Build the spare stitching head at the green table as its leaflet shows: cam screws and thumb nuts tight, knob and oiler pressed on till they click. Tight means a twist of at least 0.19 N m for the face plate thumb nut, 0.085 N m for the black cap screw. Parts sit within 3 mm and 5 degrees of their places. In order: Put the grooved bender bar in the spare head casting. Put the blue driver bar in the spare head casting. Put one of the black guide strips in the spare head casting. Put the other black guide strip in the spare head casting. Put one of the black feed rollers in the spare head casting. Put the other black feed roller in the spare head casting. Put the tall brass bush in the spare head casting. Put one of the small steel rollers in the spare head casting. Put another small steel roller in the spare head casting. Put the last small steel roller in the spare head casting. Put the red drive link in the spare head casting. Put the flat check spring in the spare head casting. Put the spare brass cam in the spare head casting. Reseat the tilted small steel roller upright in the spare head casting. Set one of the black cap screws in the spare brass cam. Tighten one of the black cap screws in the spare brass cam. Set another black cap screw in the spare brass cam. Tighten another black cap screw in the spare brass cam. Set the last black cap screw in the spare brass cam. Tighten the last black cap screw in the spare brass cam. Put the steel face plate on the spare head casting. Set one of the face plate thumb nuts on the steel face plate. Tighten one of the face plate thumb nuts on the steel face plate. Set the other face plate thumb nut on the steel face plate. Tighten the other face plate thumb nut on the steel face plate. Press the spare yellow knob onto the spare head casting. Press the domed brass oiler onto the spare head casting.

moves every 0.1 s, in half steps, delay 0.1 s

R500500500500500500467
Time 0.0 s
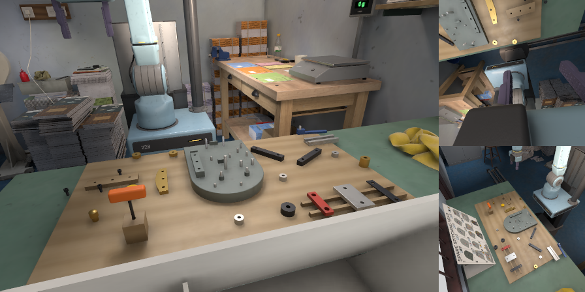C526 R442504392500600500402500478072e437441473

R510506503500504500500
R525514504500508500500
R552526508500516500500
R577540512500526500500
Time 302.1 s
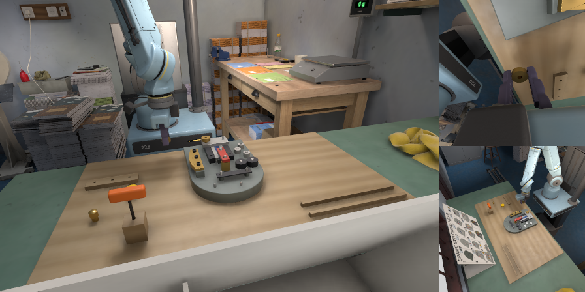C526 R463571407500600500520500402023e433451438

R560478496501406498500e488508483
R560480496501406498500e488512474
R560484496500406500500
R560490496500404500500
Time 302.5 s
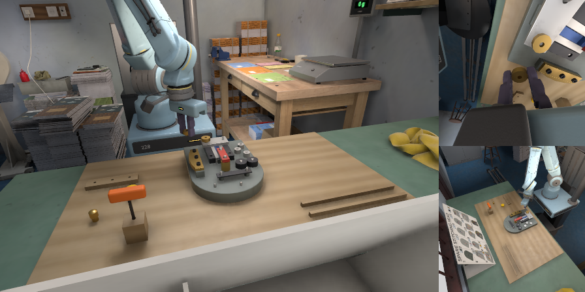C526 R476566406500600500580500439023e432452435

R560494496501404498500
R560498496501404498500
R562500497500404500500
R557504497500412500500
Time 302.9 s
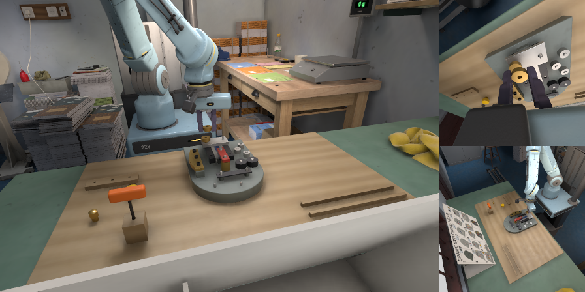C526 R489565405500600501600500508023e433457426

R548508497500424500500
R532512498500452500500
R515514501501478498500
R504508502501492498500
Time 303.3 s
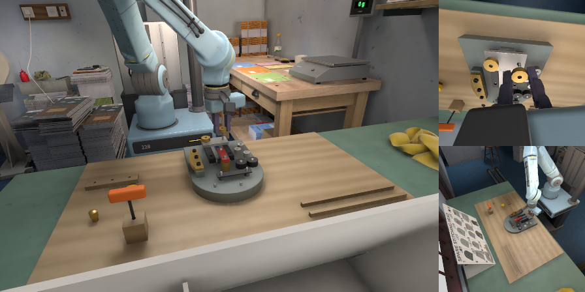C526 R498567405499600501585500552023e437464417

R498504499
hold
hold
R500506500
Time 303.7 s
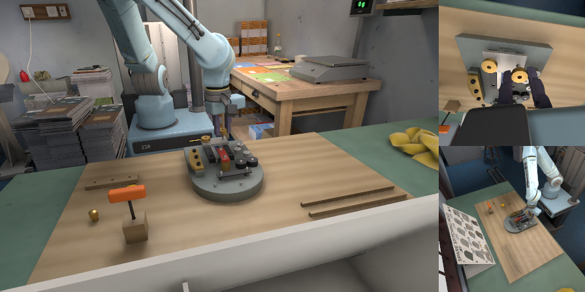C526 R498568405500600501584500554023e437465416

R500512500
R501512498
R500508500
R500508500
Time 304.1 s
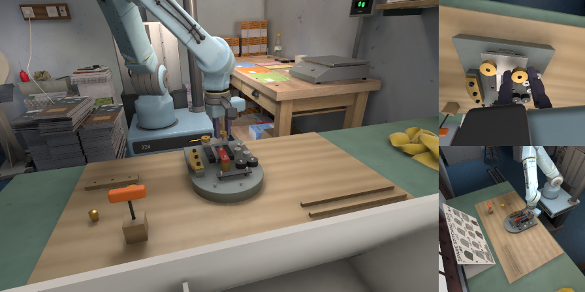C526 R498570405500600501584500554023e437465415

R500510500
hold
hold
R499502502499528502500
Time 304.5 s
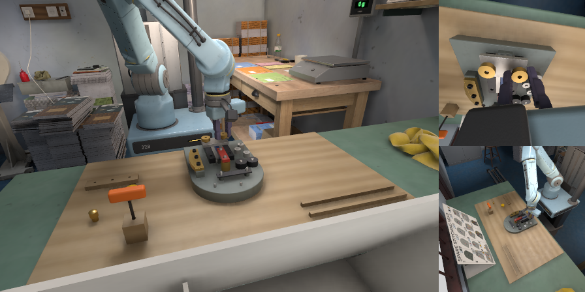C526 R498571405500600501584499554023e438466414

R497502505499560502500
R498502508499584502500
R500502509499598502500
R502502510499606502500
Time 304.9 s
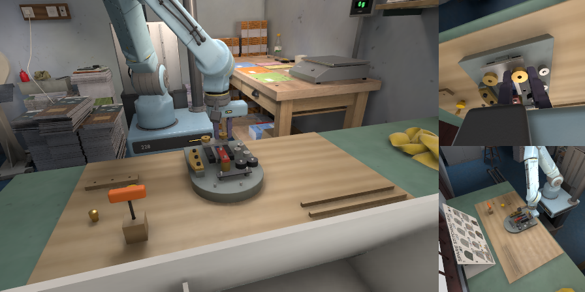C526 R498571406500600501600500508023e441463417

R504502511500608500500
R504502509500610500500e527484527
R507502508499612502500e530488526
R508502506499612502500
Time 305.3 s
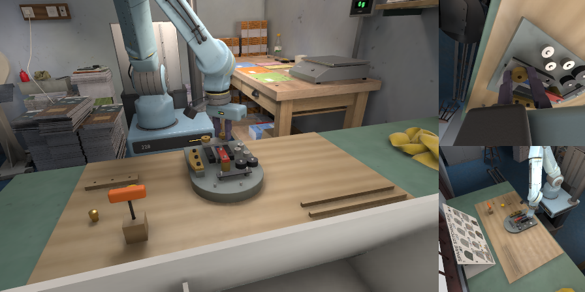C526 R499571408500600501574500433023e447459424

R509502504499612502500
R511502501500614500500
R512502499500614500500
R511502496500612500500
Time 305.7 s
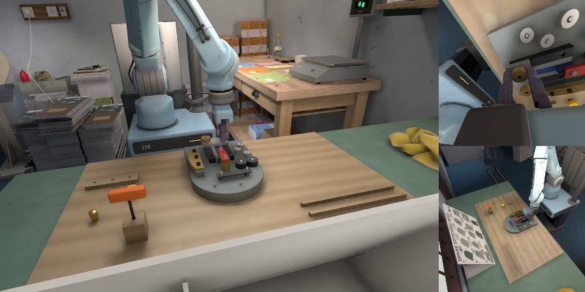C526 R501571409500600500499500400023e454457430

R509502496502612501500
R508502493502612501500
R506502492500610500500
R504502491500612500500
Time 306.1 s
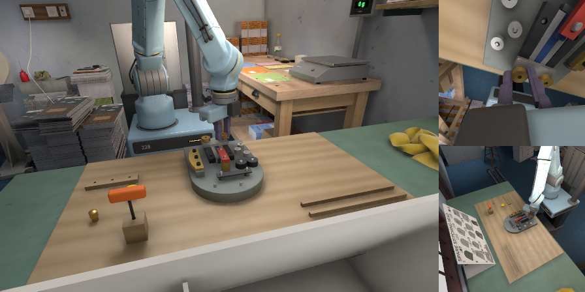C526 R503571408500600500424500435023e460456435

R503502490502612501500
R499502488502612501500
R497502487502614501500
R495502488500612500500
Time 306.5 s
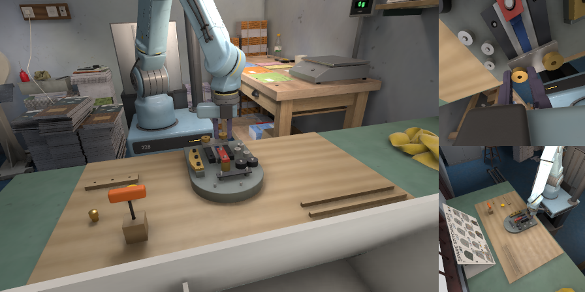C526 R504571406500600500401500514023e466456439

R494502490499612502500
R491502491499612502500e521500513
R490502493500612500500e518500513
R488502496500612500500e521502517
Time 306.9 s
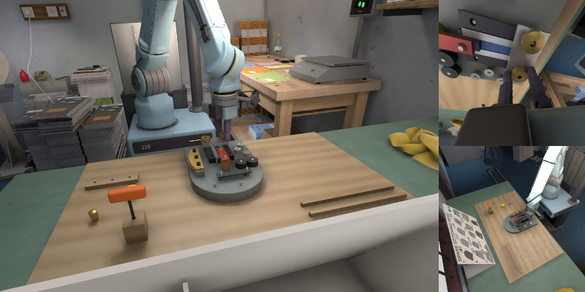C526 R502571404500600500445500584023e471456442

R487502498500610500500
R489502499500596500500
R493502501500578500500
R495500502500546500500
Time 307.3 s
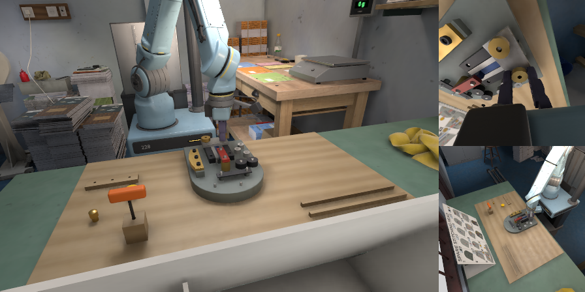C526 R500571404500600500519500598023e476456446

hold
hold
R500502500500500500510
R500502500500500500506
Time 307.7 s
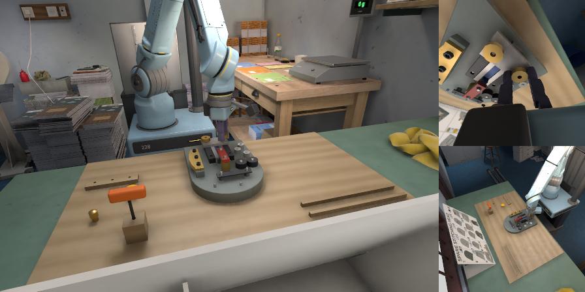C526 R500571404500600500532500595023e477456448

hold
hold
R500500500500498500500
R503498499500478500500
R504496496500450500500
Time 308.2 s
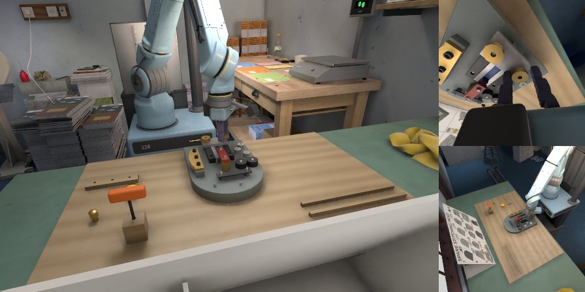C526 R500572403500600500531500595029e477456447

R509498496500420500500
R512500499500400500500
R513500502500392500500
R513500506502388501500
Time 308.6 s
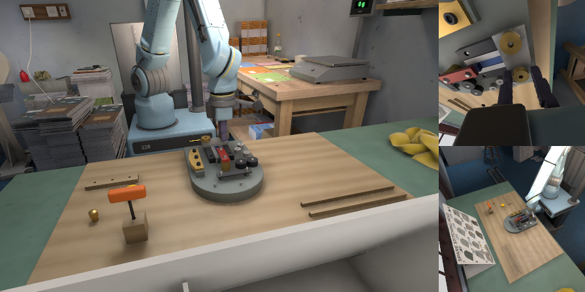C526 R501571403500600500477500597029e474456444

R511500510502388501500
R508500511500388500500
R505500512500388500500
R504500513500388500500
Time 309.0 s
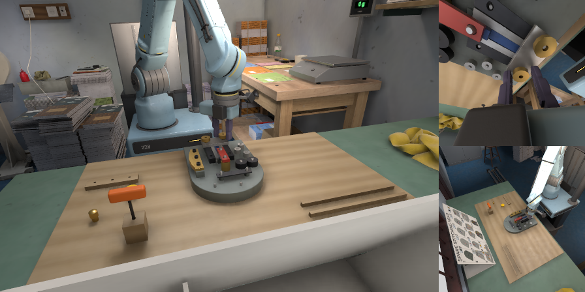C526 R504571405499600500412499547029e470456440

R502500514500390500500
R497500514500390500500
R494500513500388500500
R492500512501388498500
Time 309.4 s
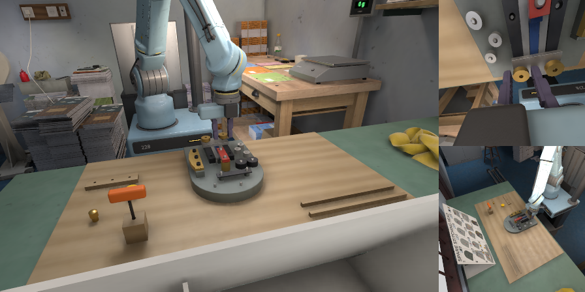C526 R504571408499600500406499465029e465456437

R491500509501390498500e465502476
R487500507500390500500e465504476
R487500504500388500500
R487500503500390500500
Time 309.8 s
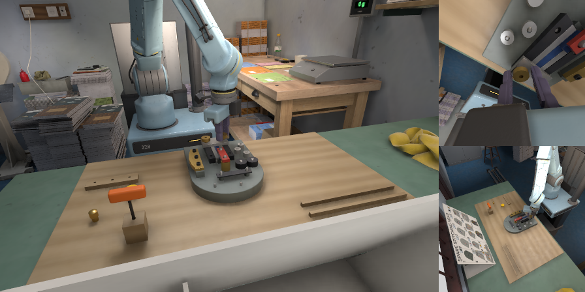C526 R502571410500600500464500407029e458456433

R486500497500390500500
R487500496500390500500
R487500494500388500500
R488500492500388500500
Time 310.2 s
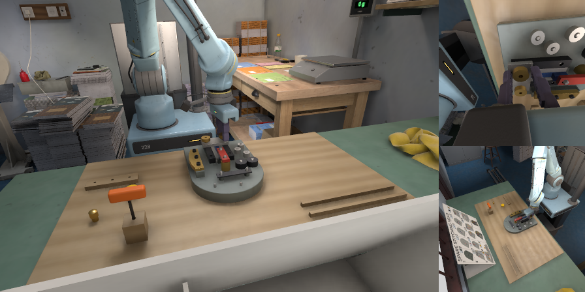C526 R499571409500600500546500411029e451457428

R492500489501390498500
R495500488501394498500
R499500488500406500500
R503500490500424500500
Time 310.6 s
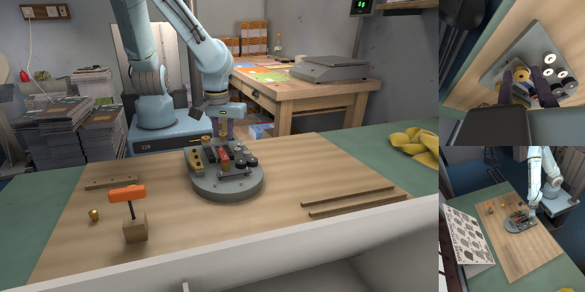C526 R497571407500600500597500474029e443461422

R504500493500452500500
hold
hold
R500502500500500500500
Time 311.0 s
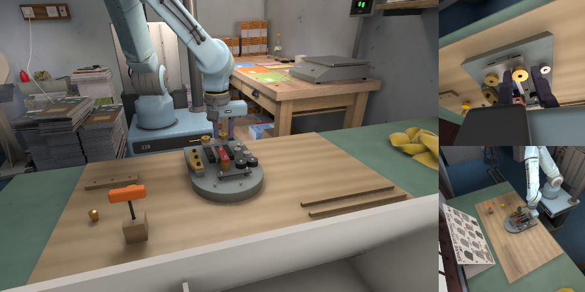C526 R498571406500600500599500512029e441463418

hold
R500500500500500500470
hold
hold
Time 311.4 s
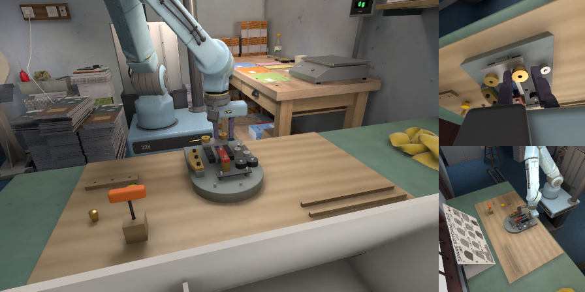C526 R498571406500600500599500512029e441463418

hold
hold
R499500502500520500500
R499500506500548500500
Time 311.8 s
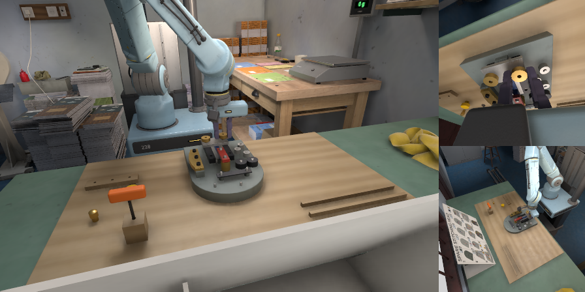C526 R498571406500600500599500512023e441463418

R501502507500574500500
R502502510500596500500
R504502509500606500500e526486524
R506502510502608501500
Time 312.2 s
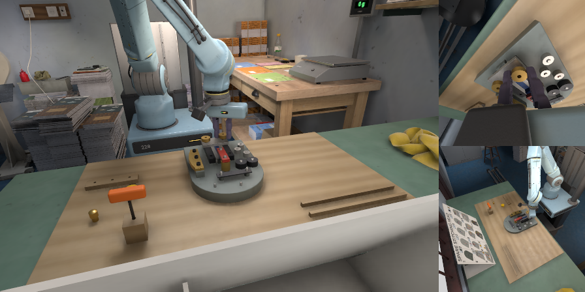C526 R498571407500600500592500461023e445460423

R508502506500608500500
R509502504499608502500
R510502503502608501500
R511502501500610500500
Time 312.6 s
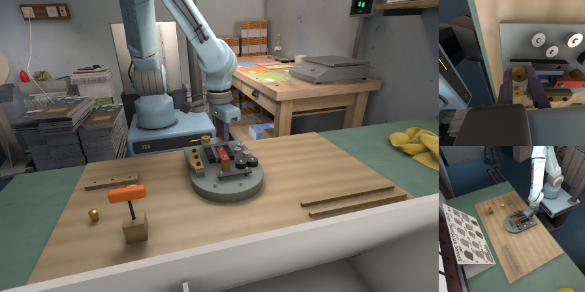C526 R500571409500600500535500406023e452457428

R512502499500610500500
R511502496500608500500
R509502496502608501500
R508502493502610501500
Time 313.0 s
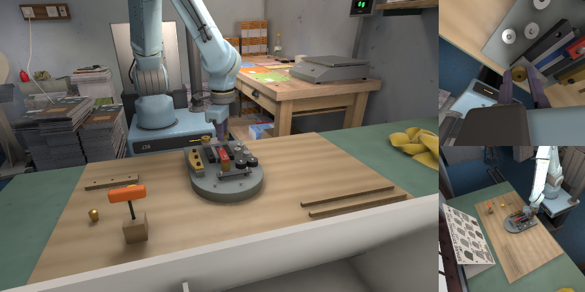C526 R502571409500600500455500411022e458456433

R506502492500608500500
R504502491500608500500
R501502489500608500500
R499502488500610500500e521502513
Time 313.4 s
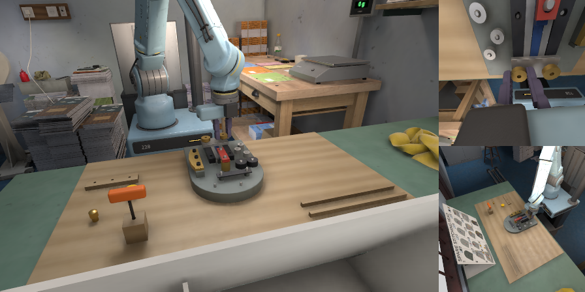C526 R503571407500600500404500472022e464455437

R496502489502608501500e520502510
R496502491500608500500e521502513
R493502492500608500500
R491502491500608500500
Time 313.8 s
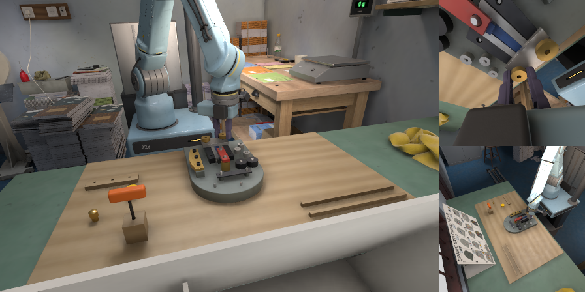C526 R503571405500600500415500552022e469455441

R489502495500608500500
R488502496500608500500
R487502498500608500500
R488502501500608500500
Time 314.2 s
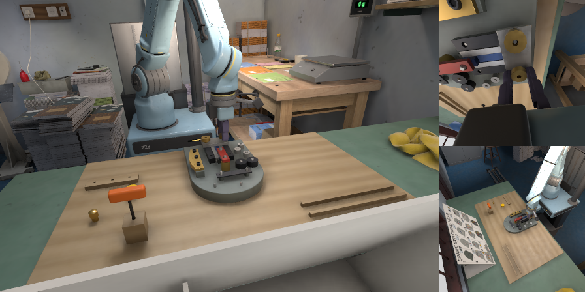C526 R501571404500600500480500598022e474456445

R490502502500596500500
R492500503500576500500
R495500502500546500500
R497500501500518500500
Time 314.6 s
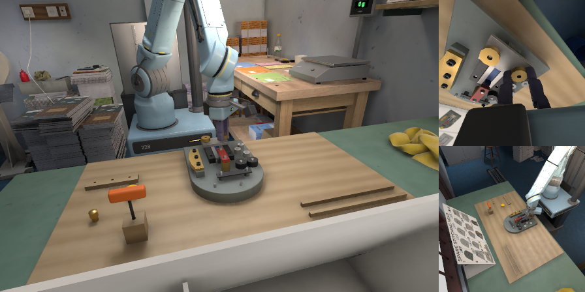C526 R499571404500600500549500587022e478456449

hold
hold
R498500499500500500510
R498500499500500500507
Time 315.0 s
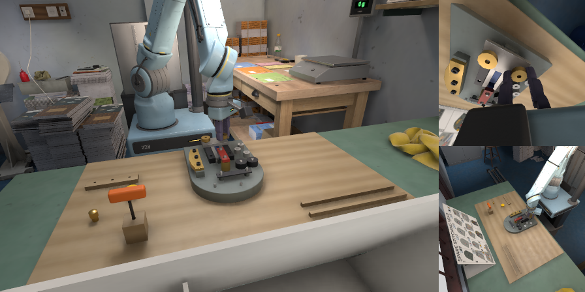C526 R499571404500600500556500583022e479456450

hold
hold
R502500501500490500500
R502500496502466501500
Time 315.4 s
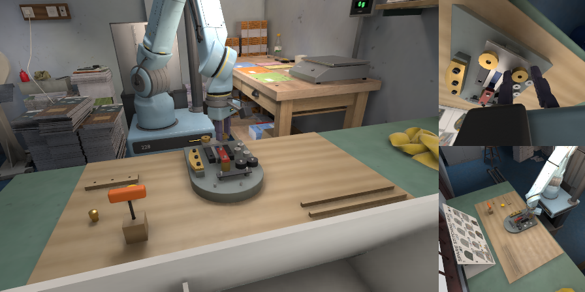C526 R499571404500600500556500583029e479456450

R504500491502440501500
R508500493500416500500
R512500499500398500500
R513500500500392500500
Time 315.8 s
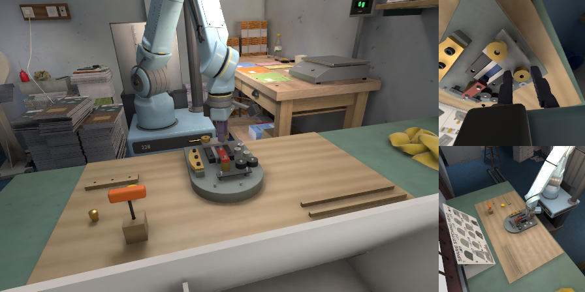C526 R500571403499600500517500598029e477456447

R514500503501392498500
R513500506501392498500
R509500509500394500500e475500479
R508500511500394500500
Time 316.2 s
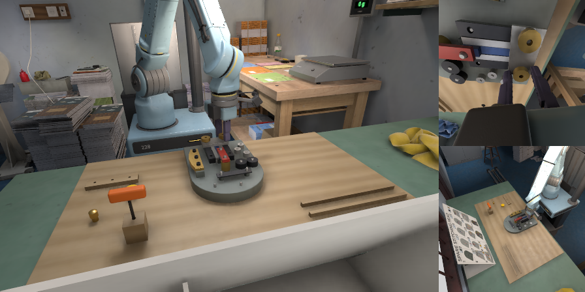C526 R503571404500600500439500579029e472456442

R505500512500392500500
R504500513500392500500
R502500514500392500500
R498500513500392500500
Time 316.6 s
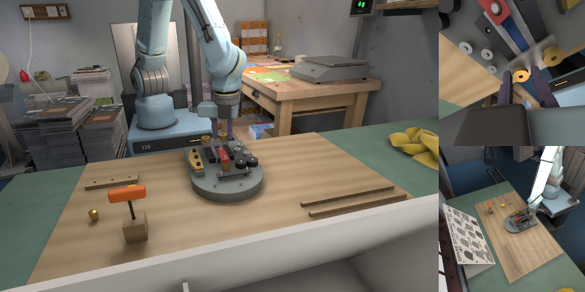C526 R504571406500600500401500510029e467456438

R496500513500392500500
R492502512500394500500
R491500509500392500500
R489500508500392500500
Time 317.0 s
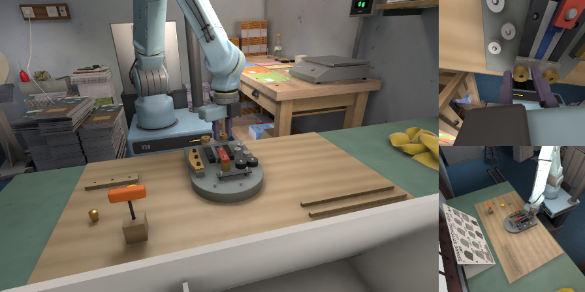C526 R503571409500600500425500434029e462456435

R487500507500394500500
R487500503500392500500
R487500498501392498500
R486500497501392498500e462510470
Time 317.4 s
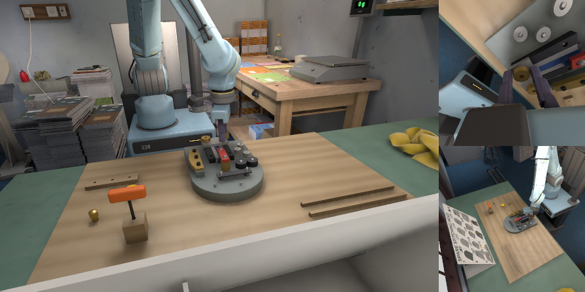C526 R501571410499600500497500400029e455456431

R487500496500394500500e462512470
R488500492500392500500e465514471
R492500489500392500500
R493502487500394500500
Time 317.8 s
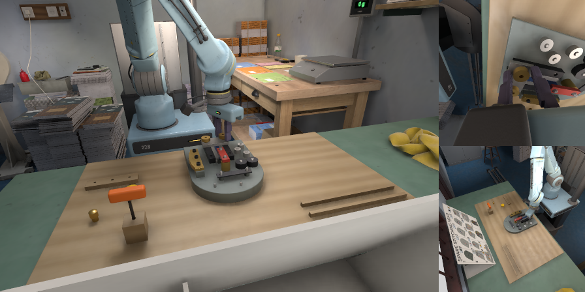C526 R498571409499600500571501430029e447459425

R496502489501398498500
R501500489501414498500
R502500492500436500500
R502500496500466500500
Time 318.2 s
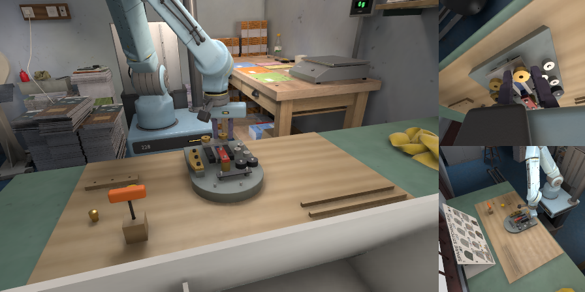C526 R497571406500600500600500497029e441462419

hold
hold
R503500499500500500471
hold
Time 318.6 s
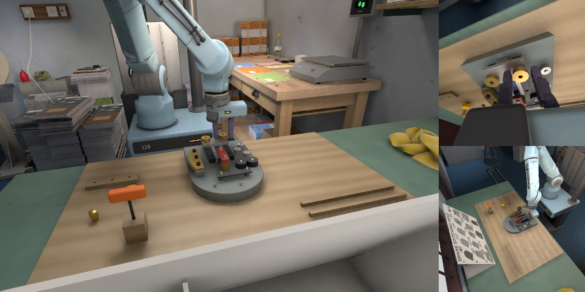C526 R497571406500600500599500512029e441463418

R500500500
hold
R498500499500502500500
R499500502500522500500
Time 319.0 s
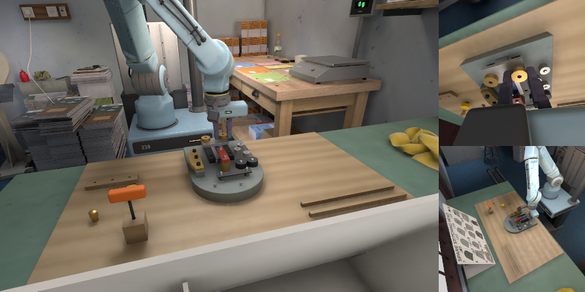C526 R498571406500600500599500512023e441463418

R500500504500548500500
R501500507500574500500
R502500510500594500500
R504500509500604500500
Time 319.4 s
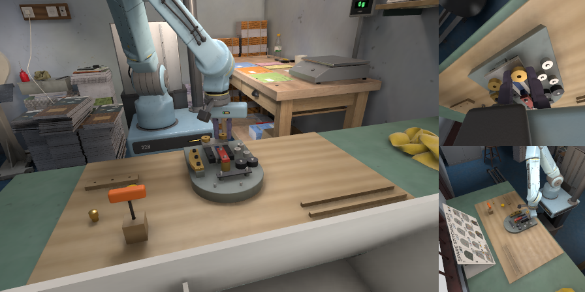C526 R498571407500600500598500479022e443461420

R507500508500608500500
R508500506499608502500
R511500505499610502500
R510500503500610500500e528492521
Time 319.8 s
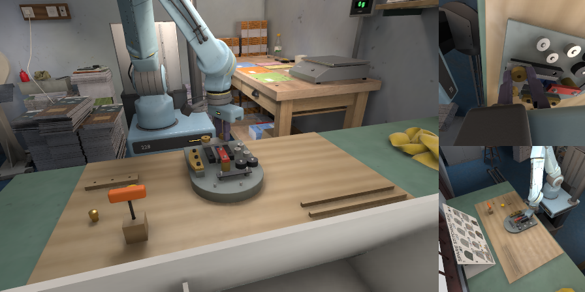C526 R499571409500600500552500415022e450458427

R511500501500612500500
R512500499500610500500
R511500496500610500500
R510500494500610500500
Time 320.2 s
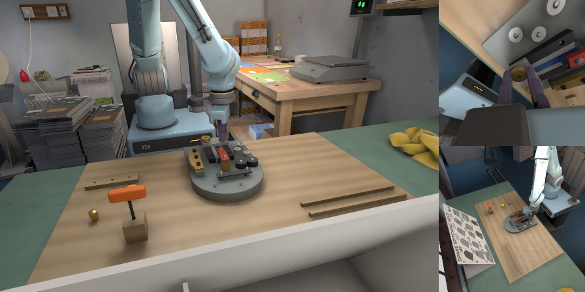C526 R501571409500600500472500404022e457456432

R508500493500610500500
R506500492500610500500
R505500489500608500500
R501500489500610500500
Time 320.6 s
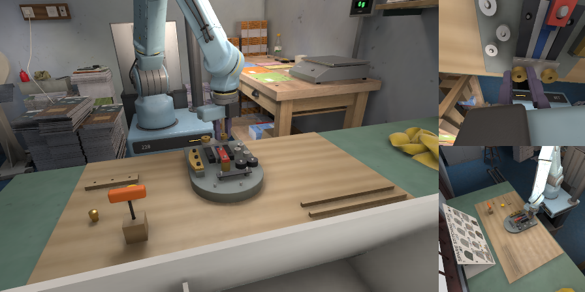C526 R503571408500600500410500456022e463455436

R499500488500610500500
R496500489501610498500
R495500488500610500500
R494500490500610500500
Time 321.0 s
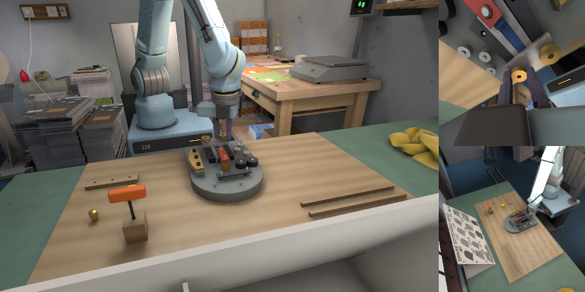C526 R503571405500600500407500538022e469456440

R491500491500612500500
R489500495500610500500e515500514
R488500496500610500500
R489500499500610500500
